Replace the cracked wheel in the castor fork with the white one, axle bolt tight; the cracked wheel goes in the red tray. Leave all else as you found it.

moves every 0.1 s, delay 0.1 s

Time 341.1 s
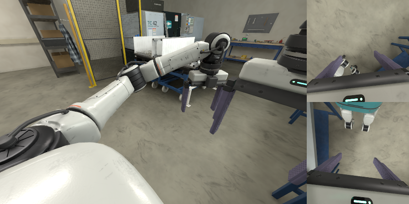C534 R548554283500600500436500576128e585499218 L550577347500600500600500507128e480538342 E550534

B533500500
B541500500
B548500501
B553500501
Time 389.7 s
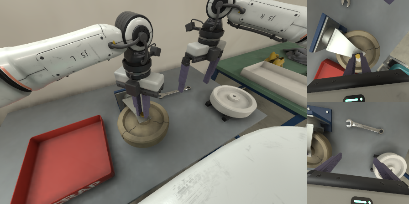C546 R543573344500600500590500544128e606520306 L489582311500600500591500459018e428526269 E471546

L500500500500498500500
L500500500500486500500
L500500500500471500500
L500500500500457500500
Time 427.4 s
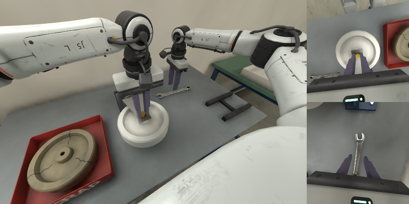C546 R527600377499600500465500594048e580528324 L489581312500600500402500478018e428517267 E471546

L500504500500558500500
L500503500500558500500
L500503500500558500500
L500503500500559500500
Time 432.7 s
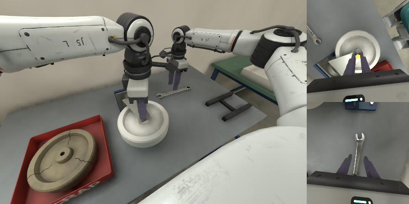C546 R527600377499600500465500594048e580528324 L489582312500600500502500400018e430512266 E471546

L500500500500503500500
L500500500500522500500
L500500500500543500500
L500500500500553500500
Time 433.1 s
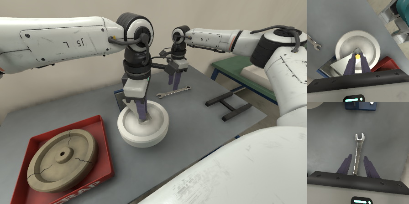C546 R527600377499600500465500594048e580528324 L489582311500600500469500405018e429513266 E471546

L500500500500557500500
L500500500500558500500
L500500500500558500500
L500500500500559500500
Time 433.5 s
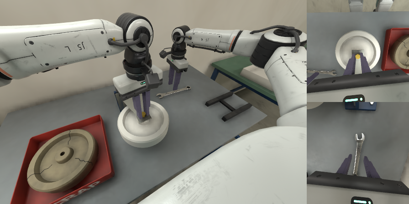C546 R527600377499600500465500594048e580528324 L489582311500600500403500474018e428517267 E471546

L500500500500559500500
L500500500500558500500
L500500500500558500500
L500500500500559500500
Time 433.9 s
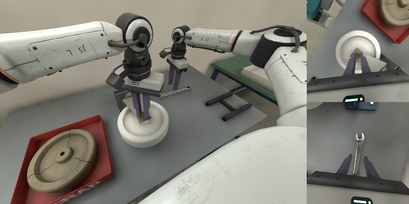C546 R527600377499600500465500594048e580528324 L489582311500600500413500549018e428520268 E471546

L500500500500559500500
L501500500500558500500
L501500500500558500500
L501500500500559500500
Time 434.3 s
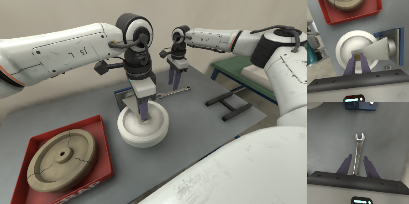C546 R527600377499600500465500594048e581528324 L489582312500600500495500600018e428522268 E471546

L501500500500559500500
L501500500500559500500
L501500500500559500500
L501500500500558500500
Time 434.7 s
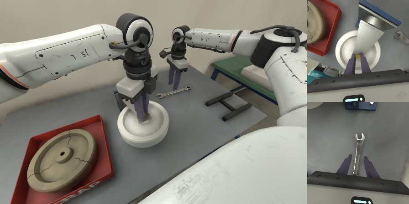C546 R527600377499600500465500594048e581528324 L489582312500600500567500574018e428524269 E471546

L501500499500558500500
L501500499500559500500
L500500499500558500500
L500499499500556500500
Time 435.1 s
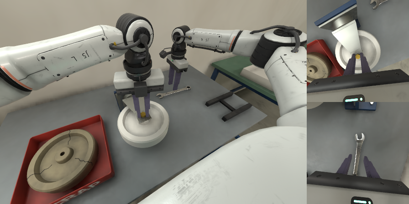C546 R527600377499600500465500594048e580528324 L489582312500600500600500494018e428526269 E471546

L500499499500550500514
R500500500 L500499499500530500511
L500499499500510500500
hold
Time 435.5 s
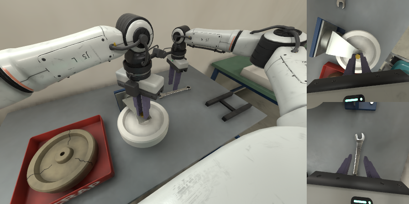C546 R527600377499600500465500594048e580528324 L489582311500600500586500449024e428526269 E471546

hold
hold
hold
hold
L500500501500479500500
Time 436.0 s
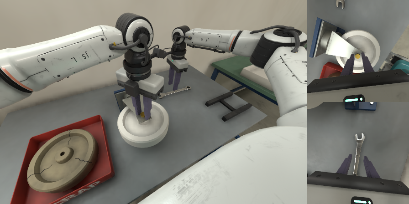C546 R527600377499600500465500594048e580528324 L489582311500600500586500449029e428526269 E471546

L500500501500457500500
L500500500500447500500
L500500499500443500500
L500501499500442500500
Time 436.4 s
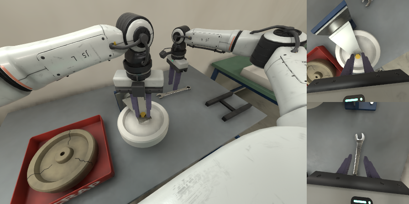C546 R527600377499600500465500594048e580528324 L489582311500600500598500521029e428525269 E471546

L500501500500442500500
L500500500500441500500
L500499500500441499500
L500500500500442499500
